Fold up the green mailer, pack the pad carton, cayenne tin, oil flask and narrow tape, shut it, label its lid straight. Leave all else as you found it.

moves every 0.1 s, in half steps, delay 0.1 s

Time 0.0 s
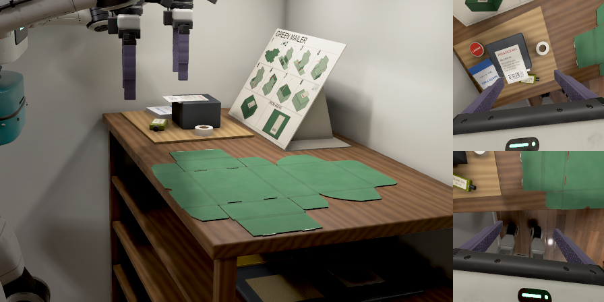C515 R448565606500600500518500402128e453503531 L472565673500600500518500402128e413529707

hold
R500494500 L500494500
R500480500e500482500 L500480500e500482500
R500466500e500466500 L500468500e500466500
R500464500e500460500 L500464500e498462500
R500474500e500472500 L500474500e500472500
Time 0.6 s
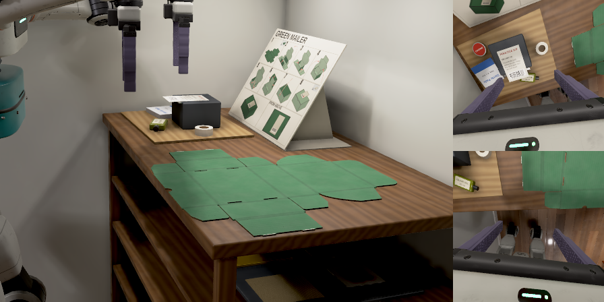C515 R448559606500600500518500402128e453497531 L472559673500600500518500402128e413523707

Re500486502
hold
hold
hold
hold
B498500496
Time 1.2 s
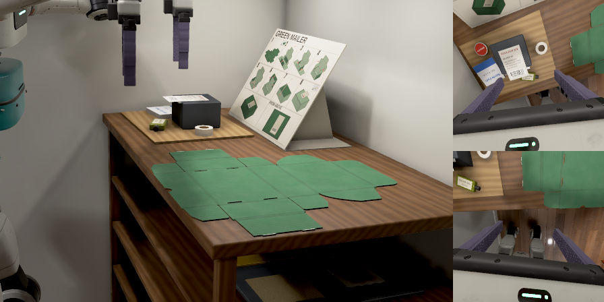C515 R448558606500600500518500402128e453495532 L472558673500600500518500402128e413521707

B494500486
B488500473
L500498496 B481501459
B476501448
R498498498 B472501438
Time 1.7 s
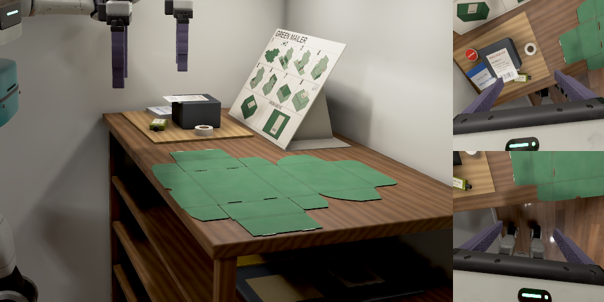C515 R441558594500600500506500400128e437495520 L474558657500600500506500400128e419521698

R500500498 B469502431
R500500498 L500500498 B467503427
B466502426
B467502427
B469502431
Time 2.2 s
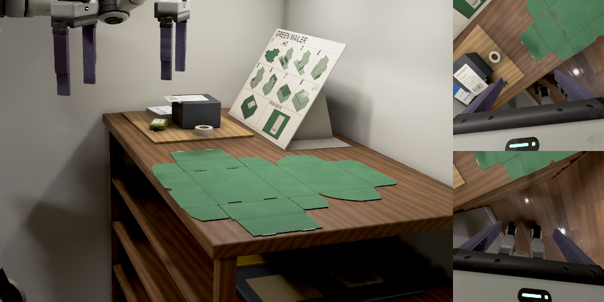C515 R421558570500600500479500402128e397495499 L469558622500600500479500402128e428521676

R500500500 B472502438
B476501446
B480501457
B486501470
R502500502 L500500504 B493500483
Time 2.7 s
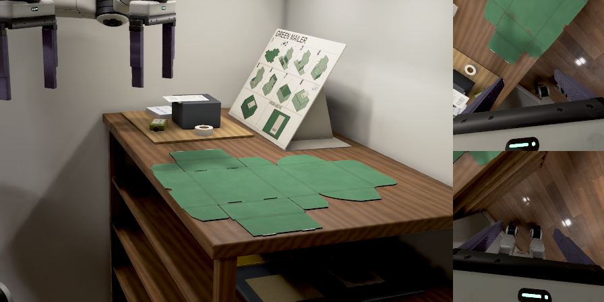C515 R403558557500600500461500408128e367495492 L461557599500600500461500408128e430521661

B499500492
R504502502 L502502502 B505500491
B511500481
R500500498 L502500498 B517499469
B523499458
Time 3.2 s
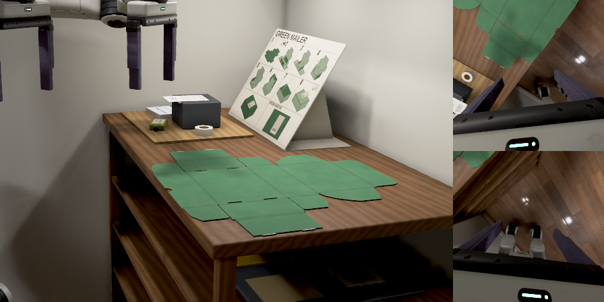C515 R404558551500600500455500411128e364495488 L464557589500600500455500411128e437521652

L500500496 B528499449
B532498440
L500502498 B535498433
L500500496 B538497428
R500500498 B541497425
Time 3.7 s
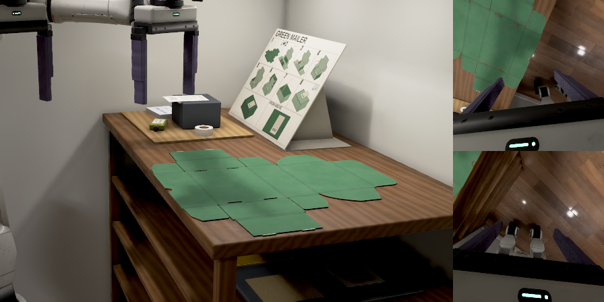C515 R407557523500600500435500424128e353495471 L474557546500600500435500424128e463521613

L500500498 B542497423
B542497422
B541497423
R498500500 B539497426
B537498430
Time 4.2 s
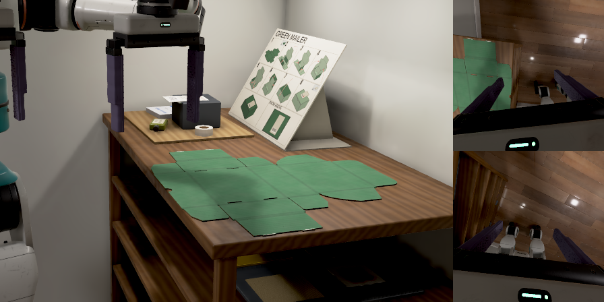C515 R401558488500600500416500446128e334495454 L472558491500600500416500446128e481521559

B534498437
B530498444
B525499453
L500498502 B520499462
L502498504 B514500473
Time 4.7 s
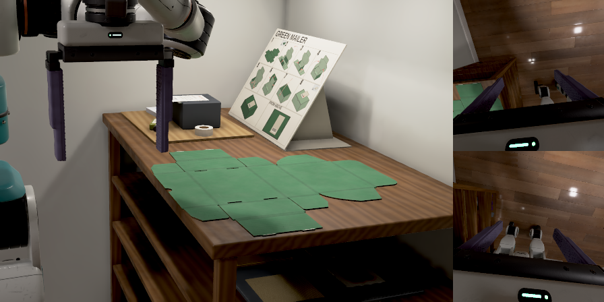C515 R392558466500600500407500464128e319495446 L462558454500600500407500464128e483521519

R502500502 B509500484
L502500504
B501500504
B501500512
B503500519
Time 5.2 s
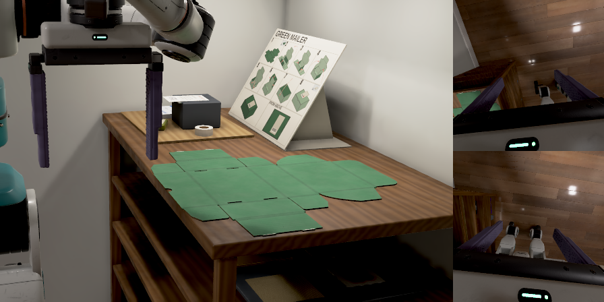C515 R391558463500600500406500465128e319495444 L462557451500600500406500465128e484521516

B504500525
R502500500 B506500531
L500500502 B507500537
B508500543
L502500502 B509501549
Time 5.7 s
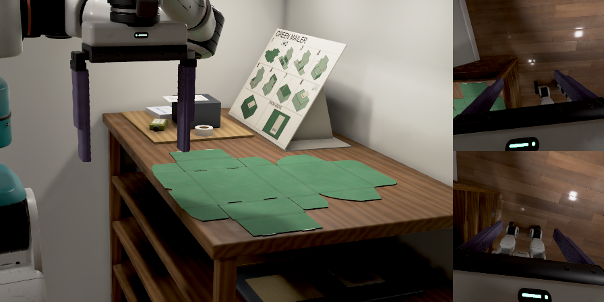C515 R404558465500600500412500453128e334495437 L475558462500600500412500453128e489521529

B510501555
B510501560
B511500564
R500500502 B512500568
B513501572
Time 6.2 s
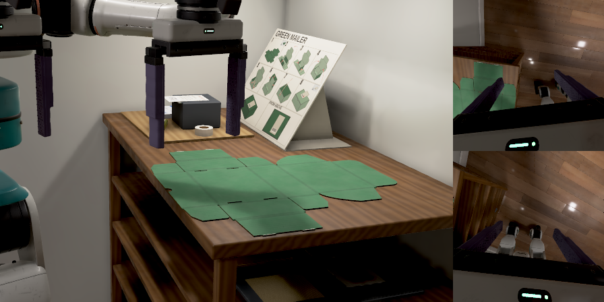C515 R425558472500600500425500434128e364495429 L495557486500600500425500434128e493521554

B513501576
B514501579
L500500502 B514501581
B514501582
B514501583
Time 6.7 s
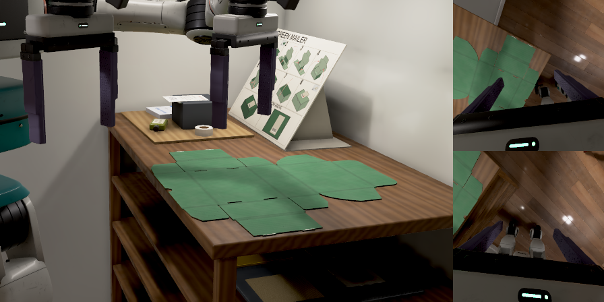C515 R449558489500600500448500415128e404495429 L512558523500600500448500415128e490521588

B515501584
B515502584
B515502583
B514501582
B514501581
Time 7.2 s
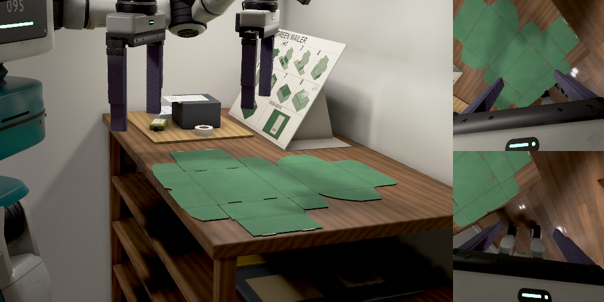C515 R468558513500600500477500403128e444495442 L517558565500600500477500403128e475521620

B514501578
B513501575
B512501572
B512501569
B511500565
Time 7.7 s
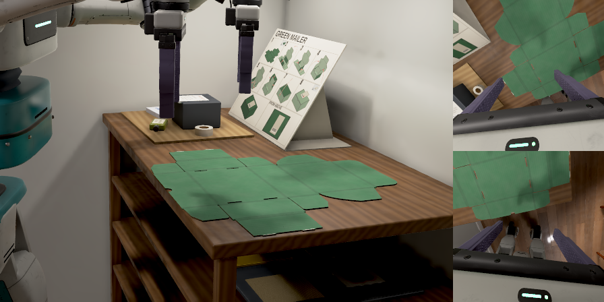C515 R478558539500600500506500400128e474495464 L510557602500600500506500400128e455521643

B510500560
L500500498 B510500554
B509501549
B508501543
B506500537
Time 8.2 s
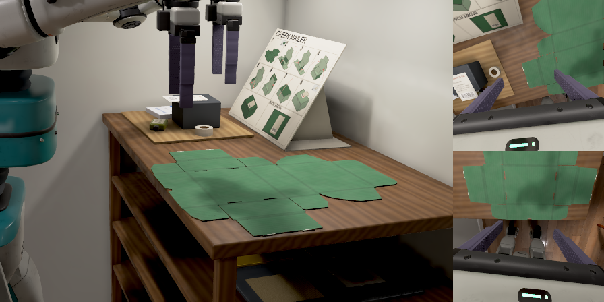C515 R480558558500600500526500403128e491495484 L499558627500600500526500403128e437521656

L500498498 B505500531
B504500525
R502500498 B503500518
L502500500 B502500511
L502500498
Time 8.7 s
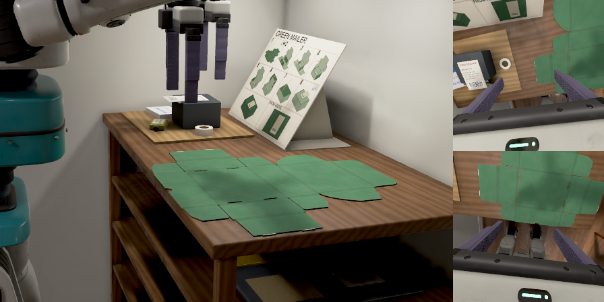C515 R480558566500600500534500406128e497495493 L493557636500600500534500406128e428521660

hold
hold
hold
hold
R520506476500500500493 L500500500500500500460
R541512450502500500484 L500500500500500500460
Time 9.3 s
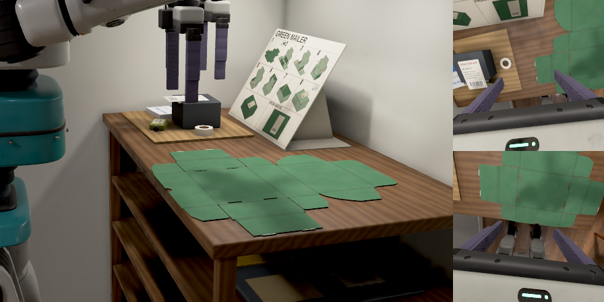C515 R480558566500600500534500406128e498496491 L493557636500600500534500406128e429521660

R554516432 L502500498500500500460
R559518426502500502474
R563518423502498502500 L500500500500500500460
R563518423502498502491 L498500502500500500464
R563518423e486514421
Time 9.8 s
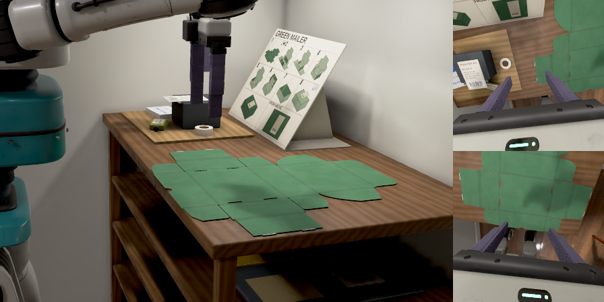C515 R496562547499600503535503406094e498502468 L493558636500600500534500406068e428521660

R563518423500500500490 L500500500
R563516423502500500500
R563518423502500500491
R565518423
R563518425500500500491
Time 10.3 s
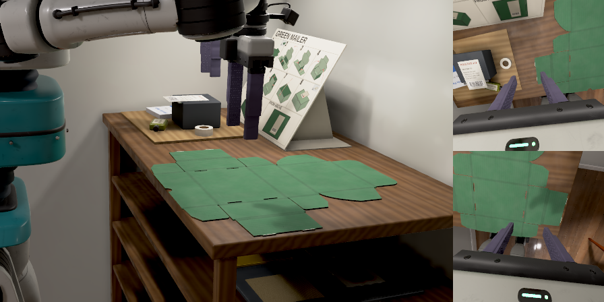C515 R513567526498600505535505406074e493508449 L493557636500600500534500406060e429521660

R561518426502500500500
R559516428502500500495
R548514441
R534510458500500500500
R518504478
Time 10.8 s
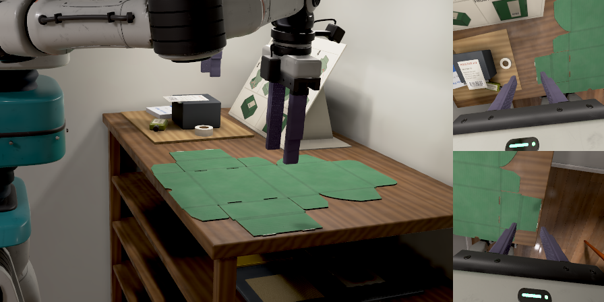C515 R528572507497600507535507407060e488512440 L493557636500600500534500406060e429521660

hold
hold
R500500502
hold
hold
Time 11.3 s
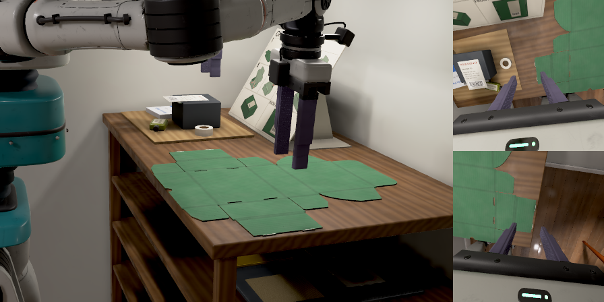C515 R529572506498600507535507407060e488512440 L493558636500600500534500406060e429521660

L504504498500504498500
L508508495498508496500
L511510493495510494500
L515514488495514490500
L519516486495520488500
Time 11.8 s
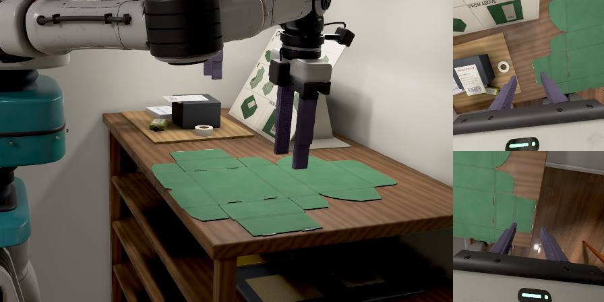C515 R529572506498600506535507407060e488512440 L495560634505600497526496404060e428523660

L522520484495522486500
L526520481494526482500
L530522479494530480500
L532522475494532479500
L533522473493534475500e484534504
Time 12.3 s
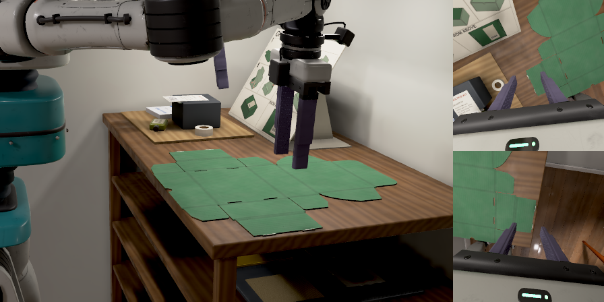C515 R529572506498600507535507407060e488512440 L503566629519598489499489401060e425528661

L535518470495538470500e482536504
L537516468497540468500e480536504
L537512468498540464500e476536504
L537508466502542460500e472536505
L535502464506544455500e470536505
